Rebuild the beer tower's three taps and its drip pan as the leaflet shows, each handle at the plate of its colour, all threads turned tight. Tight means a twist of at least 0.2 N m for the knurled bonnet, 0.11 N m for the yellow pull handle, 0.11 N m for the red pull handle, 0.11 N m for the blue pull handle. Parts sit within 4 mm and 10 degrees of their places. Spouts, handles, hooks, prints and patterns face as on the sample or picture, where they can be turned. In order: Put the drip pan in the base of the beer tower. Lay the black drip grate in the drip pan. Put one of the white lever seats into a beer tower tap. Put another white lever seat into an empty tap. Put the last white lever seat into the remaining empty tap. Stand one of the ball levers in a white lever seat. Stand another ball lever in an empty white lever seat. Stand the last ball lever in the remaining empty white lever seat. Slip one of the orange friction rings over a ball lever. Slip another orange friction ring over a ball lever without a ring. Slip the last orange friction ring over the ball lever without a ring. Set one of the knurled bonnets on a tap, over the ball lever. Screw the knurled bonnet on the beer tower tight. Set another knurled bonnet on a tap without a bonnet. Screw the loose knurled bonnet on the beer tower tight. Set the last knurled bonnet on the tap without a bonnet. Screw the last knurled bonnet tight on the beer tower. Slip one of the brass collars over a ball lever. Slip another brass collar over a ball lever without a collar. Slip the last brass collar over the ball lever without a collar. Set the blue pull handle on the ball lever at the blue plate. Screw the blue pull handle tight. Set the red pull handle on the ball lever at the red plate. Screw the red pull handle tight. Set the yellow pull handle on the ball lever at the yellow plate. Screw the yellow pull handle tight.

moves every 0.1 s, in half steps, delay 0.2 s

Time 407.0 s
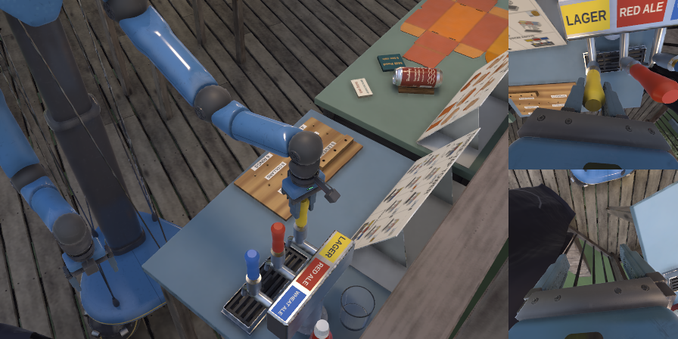C549 R390798415500600500584500554094e340761474 L528755436500600500416500446033e473713492

L500500500500608500500
L500500500500616500500
L500500500500618500500
L499500502499618502500
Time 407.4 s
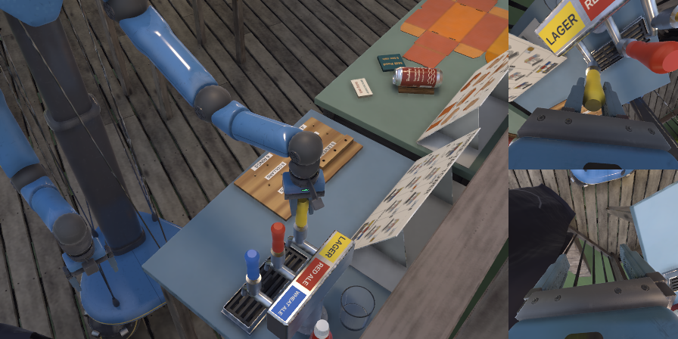C549 R390798415500600500584500554094e340761474 L528756436500600500400500504033e473713492

L499500502499618502500
L499500502500618500500
L500500500500618500500
L500500500500618500500
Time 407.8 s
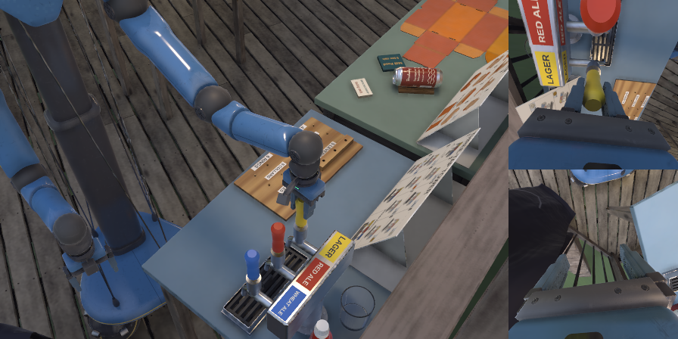C549 R390798415500600500584500554094e340761474 L528756436500600500440500580033e473713492

L499500502500618500500
L499500502502618501500
L500500500502620501500
L499500502502620501500
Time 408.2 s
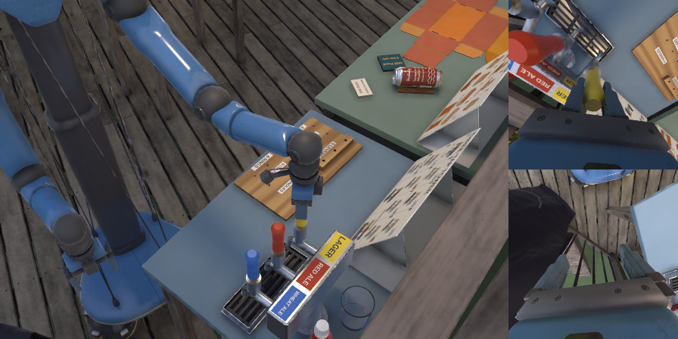C549 R390798415500600500584500554094e340761474 L528756436501600499526500597033e473714492

L499500502500618500500
L499500502500618500500
L499500502500618500500
L500500500500618500500
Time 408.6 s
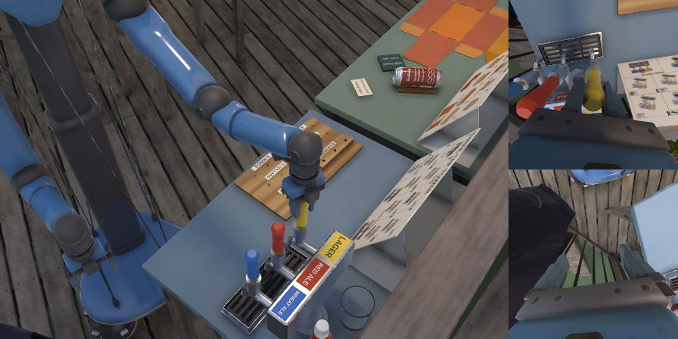C549 R390798415500600500584500554094e340761474 L528756436500600499592500540033e473713492

L500500500500618500500
L500500500500618500500
L499500502501620498500
L499500502501618498500
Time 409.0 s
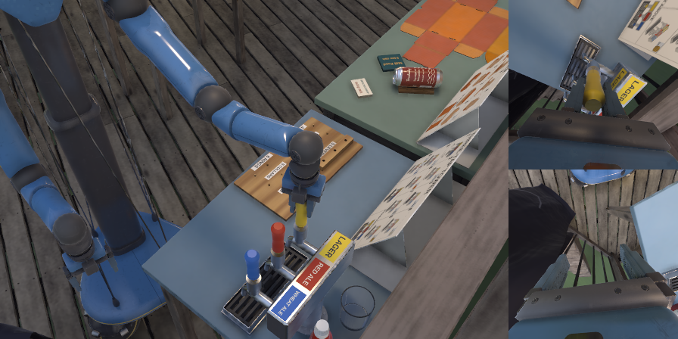C549 R390798415500600500584500554094e340761474 L528756436500600500588500453033e473713492

L500500500500618500500
L500500500500618500500
L500500500500620500500
L500500500500618500500
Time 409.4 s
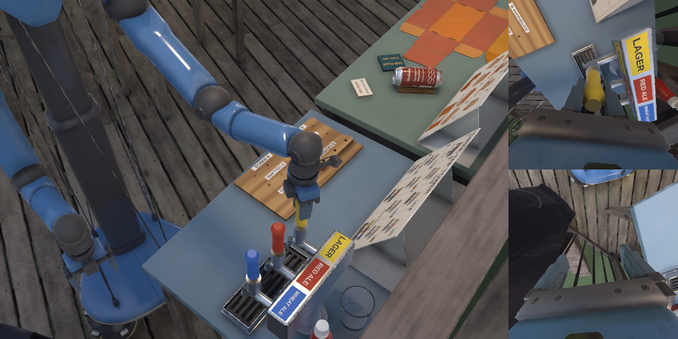C549 R390798415500600500584500554094e340761474 L528756436500600500518500402033e473713492

L500500500500592500500
L499500502500544500500
hold
hold
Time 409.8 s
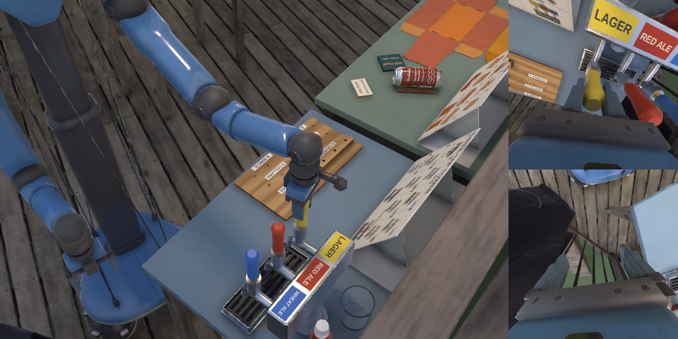C549 R390798415500600500584500554094e340761474 L528756436500600500447500415033e473713492

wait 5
L499502502500500500510
L499502502500500500508
hold
hold
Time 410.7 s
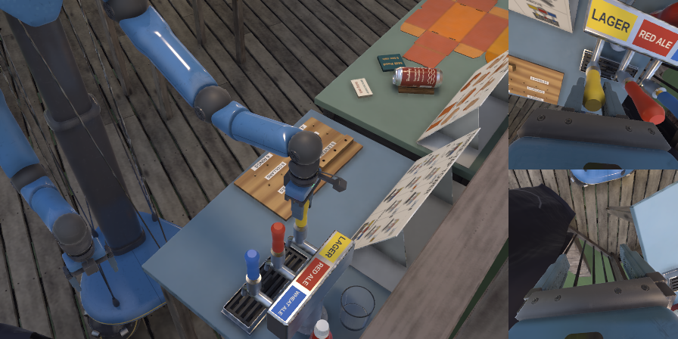C549 R390798415500600500584500554094e340761474 L528756436500600499446500416033e473714492

hold
hold
L500498500500474500500
L500498500500426500500
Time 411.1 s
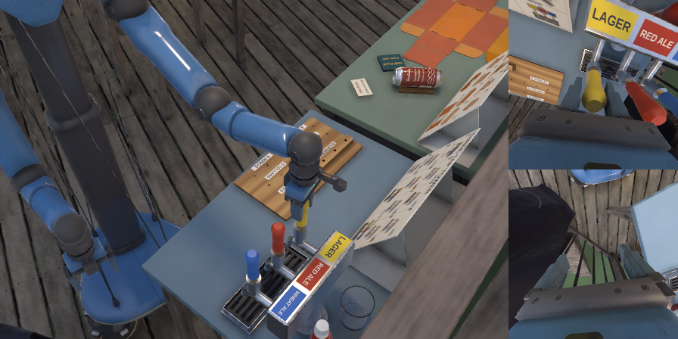C549 R390798415500600500584500554094e340761474 L528756436500600500446500416041e473714492

L500498500500394500500
L500498500500384500500
L500500500500380500500
L500500500500380500500
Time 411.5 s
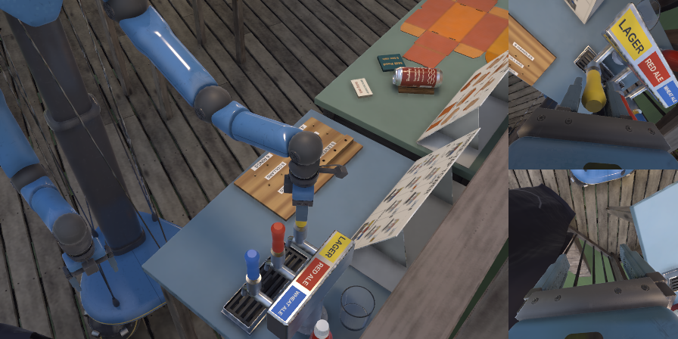C549 R390798415500600500584500554094e340761474 L528756436500600500501500400041e473714492

L499500502500382500500
L499498502500382500500
L500498500500382500500
L500498500500382500500
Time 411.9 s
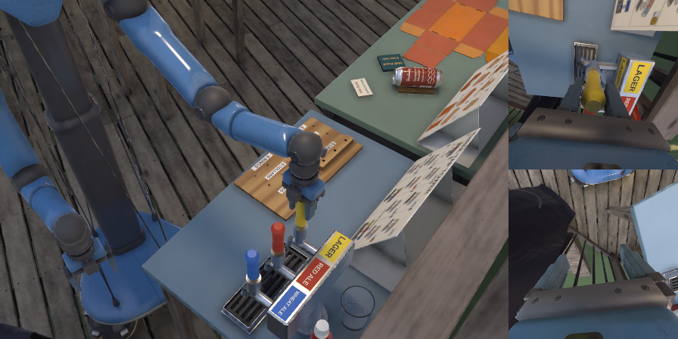C549 R390798415500600500584500554094e340761474 L528756436500600500579499439041e473714492

L500500500500382500500
L500500500500382500500
L500500500500382500500
L499500502500382500500
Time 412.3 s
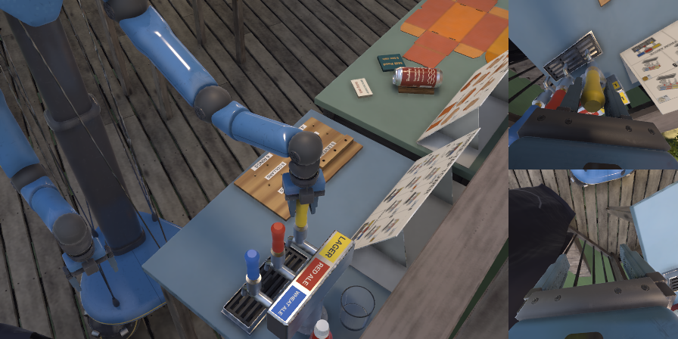C549 R390798415500600500584500554094e340761474 L528756436501600500597499524041e473714492

L497498501500380500500
L500498500500380500500
L500500500500382500500
L499500502500382500500
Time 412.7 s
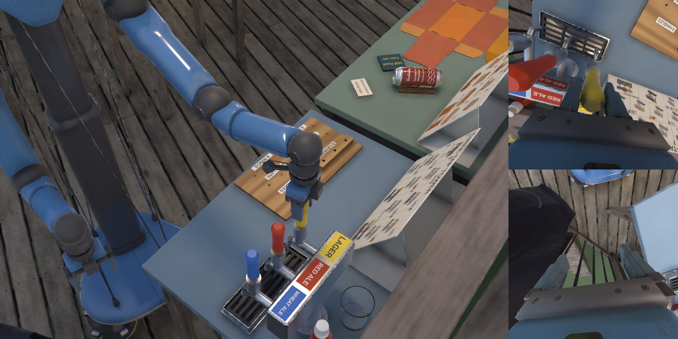C549 R390798415500600500584500554094e340761474 L528756436500600500541500591041e473714492

L499500502500382500500
L500498500500382500500
L500498500498382499500
L500500500498380499500
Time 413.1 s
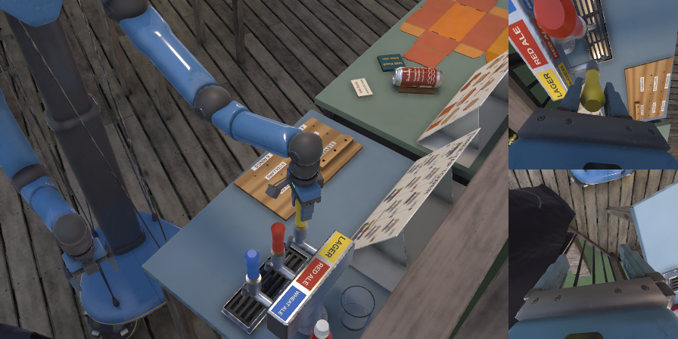C549 R390798415500600500584500554094e340761474 L528756436500600500454500589041e473713492

L499500502500380500500
L500498500500382500500
L500498500500382500500
L498500499500382500500
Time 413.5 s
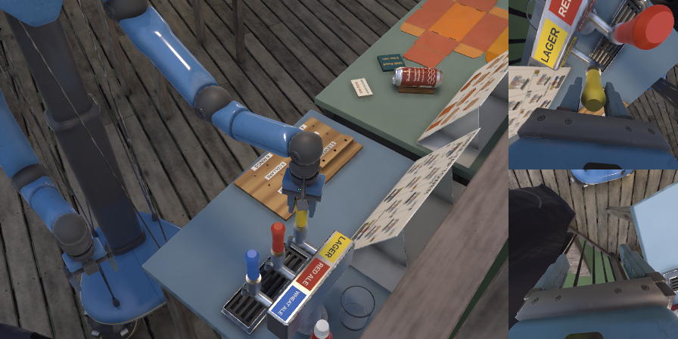C549 R390798415500600500584500554094e340761474 L528756436500600500402500519041e473714492

L500500500500408500460
L500500500500456500500
hold
hold
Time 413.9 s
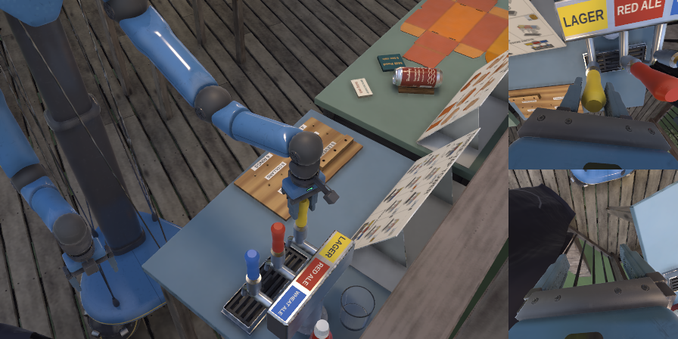C549 R390798415500600500584500554094e340761474 L528756436500600500415500448041e473713492

hold
hold
L499498502500526500500
L499498502500572500500
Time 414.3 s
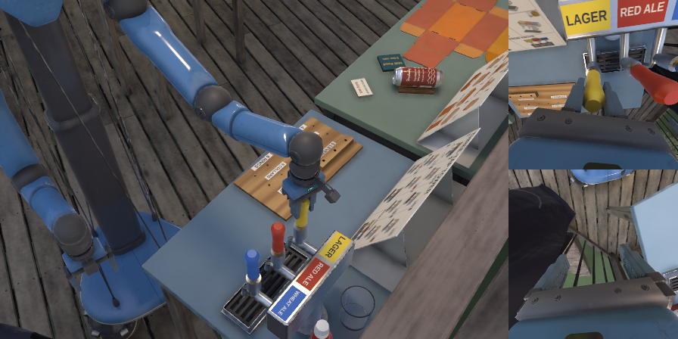C549 R390798415500600500584500554094e340761474 L528756436500600500415500447033e473713492

L499498502500604500500
L499498502500612500500
L499498502500614500500
L499498502500614500500
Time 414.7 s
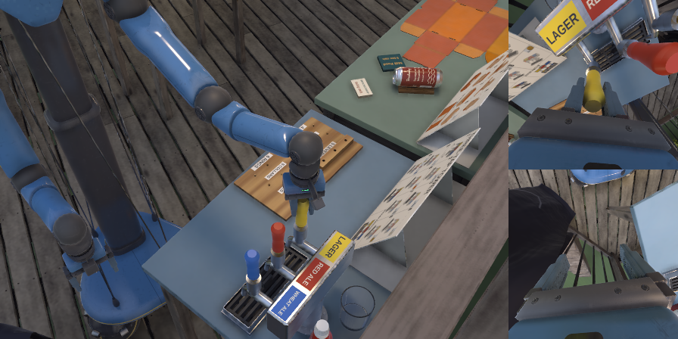C549 R390798415500600500584500554094e340761474 L528756436500600500400500501033e473714492

L497498501502614501500
L497498501502614501500
L499498502502614501500
L499498502502614501500
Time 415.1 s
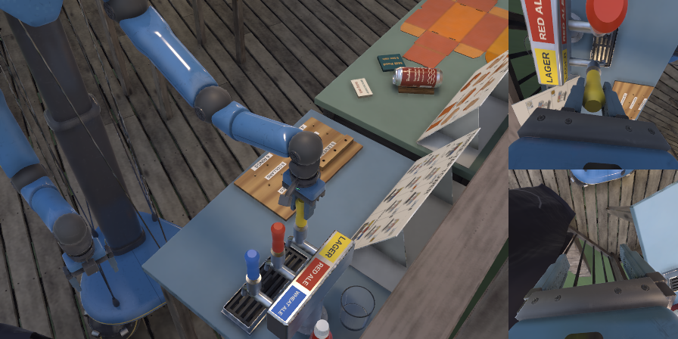C549 R390798415500600500584500554094e340761474 L528756436500600499428501569033e473714492

L499498502500614500500
L498498504500614500500
L499498502502614501500
L499498502503614499500
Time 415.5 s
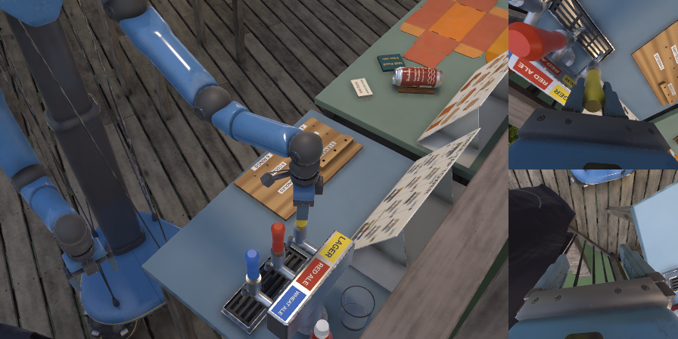C549 R390798415500600500584500554094e340761474 L528756436500600499517501598033e473714492

L499498502501616498500
L499498502501616498500
L501498503501614498500
L501498503500614500500
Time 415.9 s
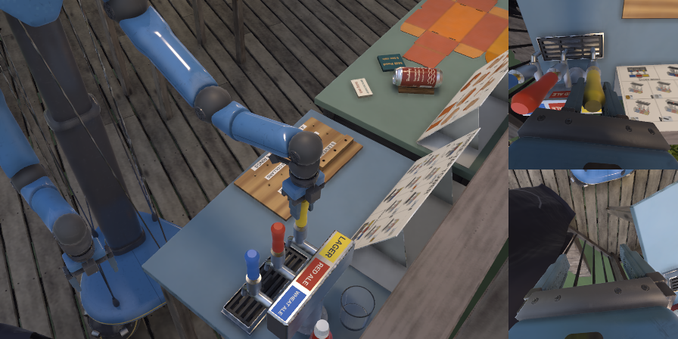C549 R390798415500600500584500554094e340761474 L528756436500600499587500550033e473714492

L501498503501614498500
L500498500501614498500
L500498500501614498500
L500498500500614500500
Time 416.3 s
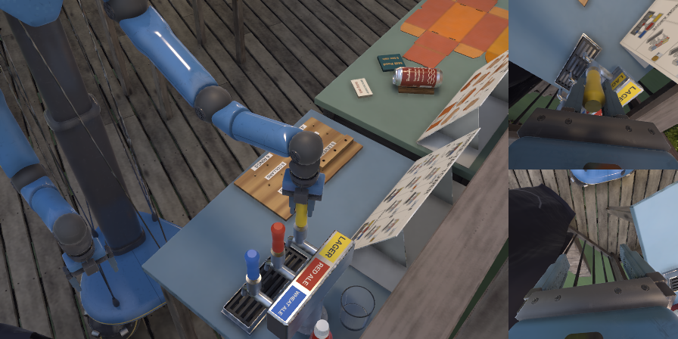C549 R390798415500600500584500554094e340761474 L528756436500600499597500477033e473714492

L500498500500614500500
L500498500500614500500
L499498502500614500500
L499498502500614500500
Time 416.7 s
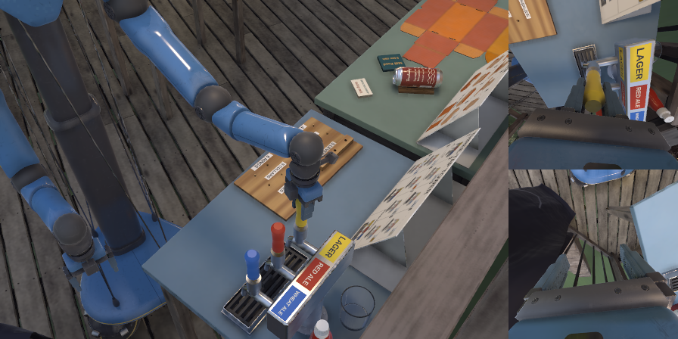C549 R390798415500600500584500554094e340761474 L528756436500600500535500407033e473713492

L499498502500590500500
L497498501500544500500
hold
hold
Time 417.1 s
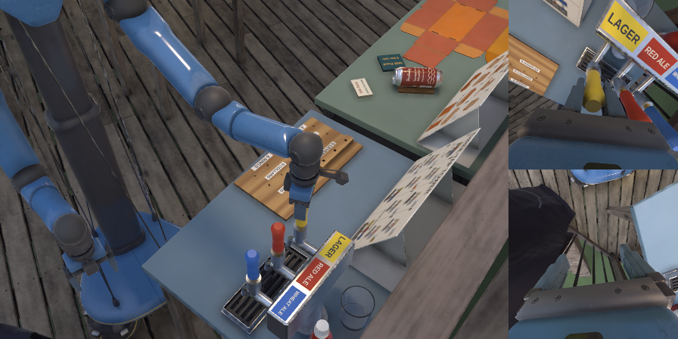C549 R390798415500600500584500554094e340761474 L528756436500600500470500405033e473713492

hold
L499498502
L499496502
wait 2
L499496502498470499500
L499496502498440499512
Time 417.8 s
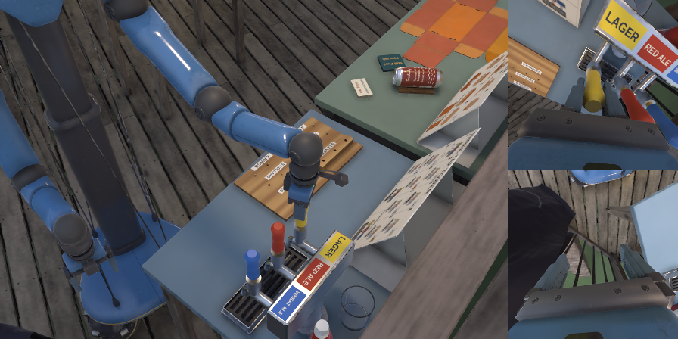C549 R390798415500600500584500554094e340761474 L528756436500600500466500406033e473713492

L499496502500456500500
L499496502500484500500
hold
L500496500
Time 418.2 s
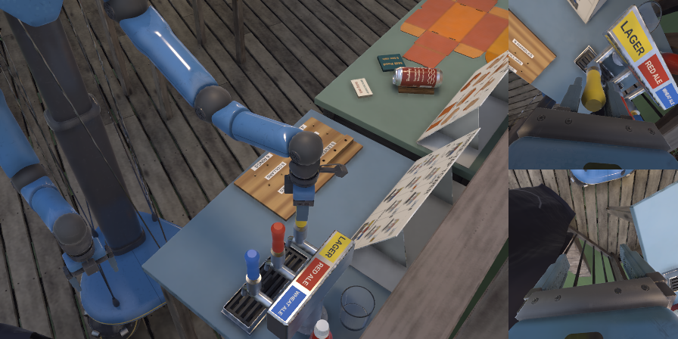C549 R390798415500600500584500554094e340761474 L528756436500600500495500400045e473713492

L500478500
L500458500498502499540
L503438497496504494540
L509430495491508485535
